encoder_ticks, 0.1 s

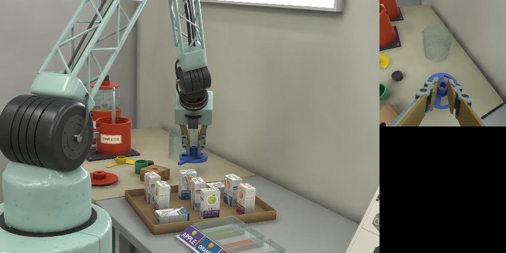R joints 0 42 118 137 20 21, 889 76 95, 56 24 -79, 41 -91 2, 23. Torso joints 157. Base. Camera -869 -736 625, 88 41 -23, 43 -90 3
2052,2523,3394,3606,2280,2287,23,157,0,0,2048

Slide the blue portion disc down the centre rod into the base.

2005,2483,3376,3606,2212,2344,0,157,0,0,2048
